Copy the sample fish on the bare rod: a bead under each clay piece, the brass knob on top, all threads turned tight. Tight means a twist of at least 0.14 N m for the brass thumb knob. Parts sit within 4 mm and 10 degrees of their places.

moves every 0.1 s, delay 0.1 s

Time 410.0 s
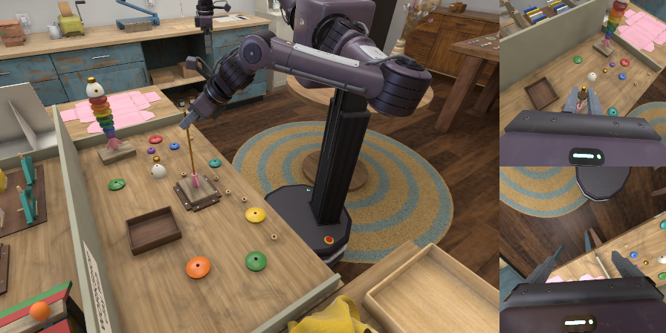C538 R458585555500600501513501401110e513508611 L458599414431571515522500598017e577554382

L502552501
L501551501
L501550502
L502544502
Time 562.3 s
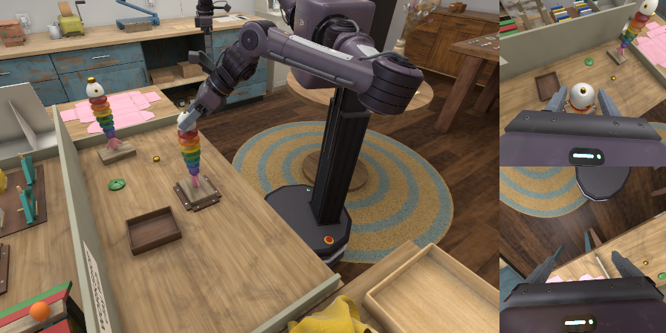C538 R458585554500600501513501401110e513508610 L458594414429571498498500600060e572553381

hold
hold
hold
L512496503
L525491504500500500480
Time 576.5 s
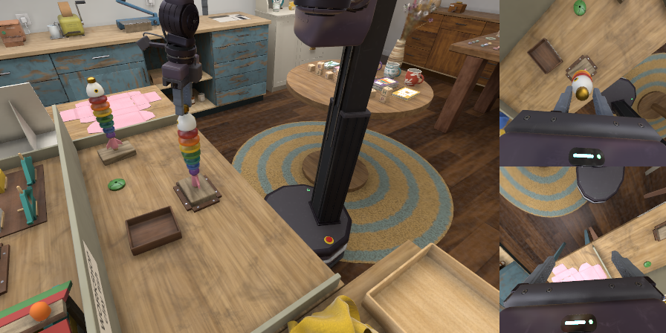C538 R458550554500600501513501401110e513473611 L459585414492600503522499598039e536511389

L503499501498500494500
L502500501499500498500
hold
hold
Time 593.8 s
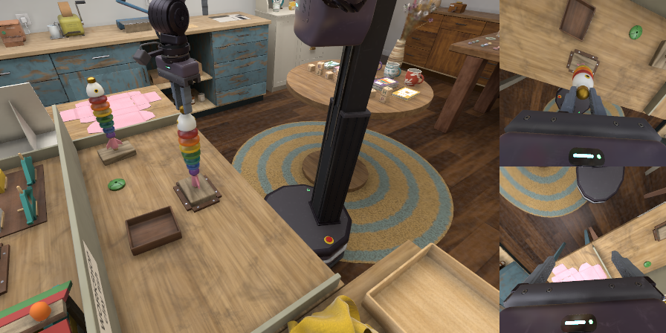C538 R458550554500600501513501401110e513473611 L460585413500600500434500575024e530492398

L502501502500554500500e496504501
L502501502500554500500
L502501501500555500500e496502502
L502501501500555500500e497505500
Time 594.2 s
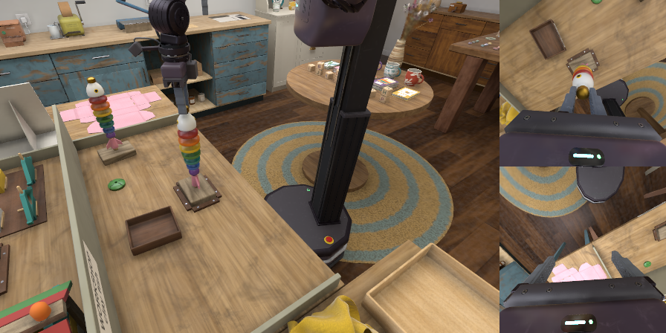C538 R458550554500600501513501401110e513473611 L460585413500600500511500599024e530492398

L502501502500555500500
L502501502500555500500e495505501
L502501501500554500500
L502501501500554500500
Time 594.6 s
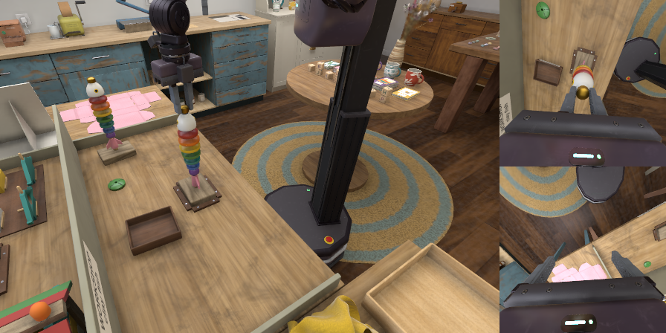C538 R458550554500600501513501401110e513473611 L460585413500600500581500559024e530492398

L502501502500555500500e495499504
L502501502500551499510e495505501
L501501501500532499509
hold
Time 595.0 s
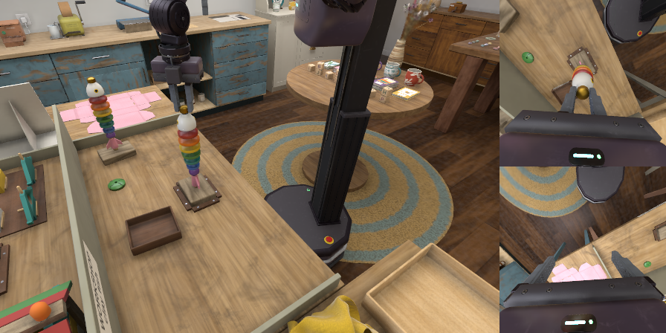C538 R458550554500600501513501401110e513473611 L460585413500600500599500487024e530491398

hold
L502500502500500500500
hold
hold
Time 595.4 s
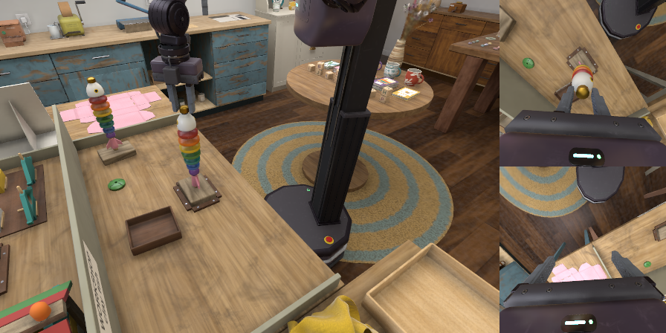C538 R458550554500600501513501401110e513473611 L460586413500600500598500482033e530492398

hold
hold
L502501502500477500500
L502501502500454500500
L501501502500446500500
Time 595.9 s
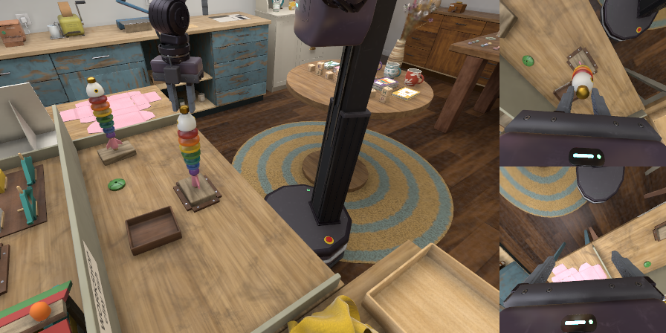C538 R458550554500600501513501401110e513473611 L460585413500600500600500496033e530492398

L501500502500446500500
L502500502500446500500
L502500502500446500500
L502500502500445500500e496508500
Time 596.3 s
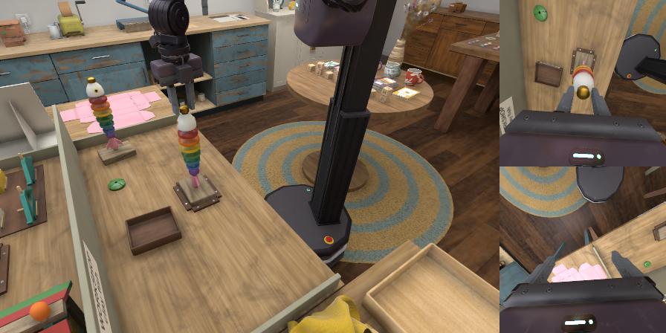C538 R458550554500600501513501401110e513473611 L460585413500600500571500570033e530497396

L502500502500446500500
L502500502500446500500
L502501502500446500500e496502502
L501501502500446500500
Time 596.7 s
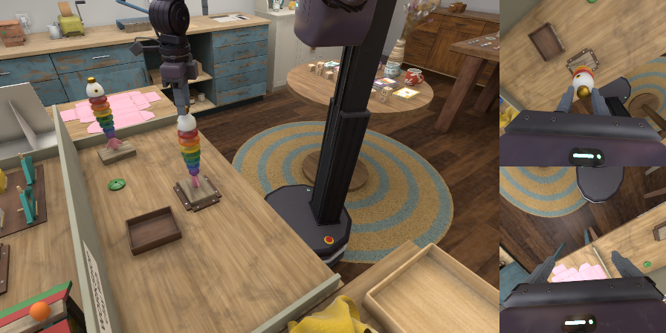C538 R458550554500600501513501401110e513473611 L460585413500600500497500600033e530500395

L501500503499446500500e495504502
L502500502500445499500e495500503
L502500502500446500500
L501500502500446500500e497504501
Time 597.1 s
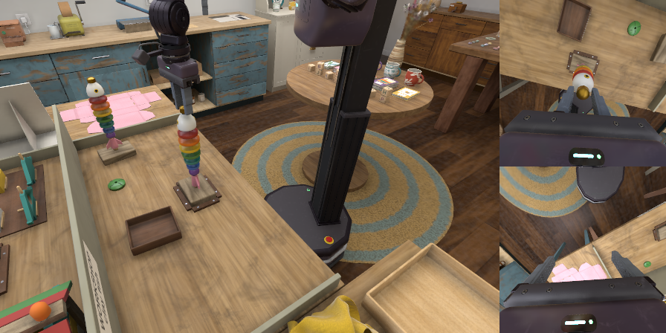C538 R458550554500600501513501401110e513473611 L460586413500600500424500565033e530499395

L502501502500446500500e496499503
L502500502500446500500
L502500502500445500500e496505501
L502501502500445499500e495501503
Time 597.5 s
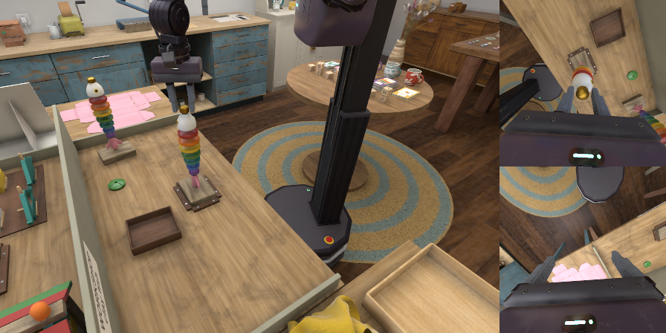C538 R458550554500600501513501401110e513473611 L460585413500600500401500489033e530499395

L501500502500446500500
L501500502500446500500e497504501
L503501502500446500500e496500503
L502500502500446500500
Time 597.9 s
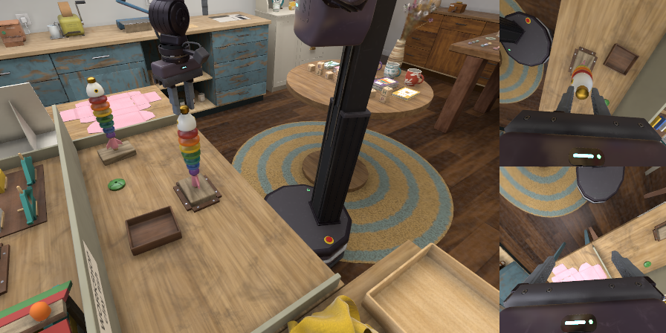C538 R458550554500600501513501401110e513473611 L460586413500600500441500419033e530499395

L502499502500450500500
L502500502500469499500
L502501502500489499500
L501500502500498500500
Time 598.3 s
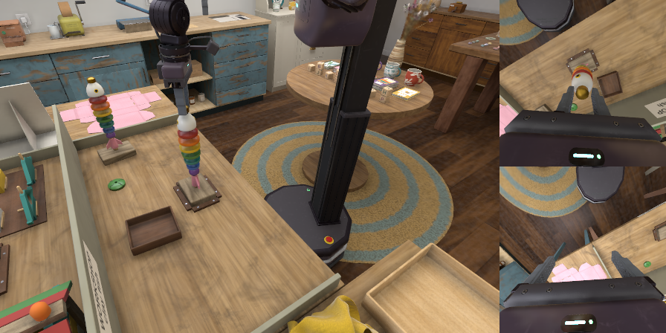C538 R458550554500600501513501401110e513473611 L460585413500600500504500400033e530500395

L502500502500500500486
hold
hold
hold
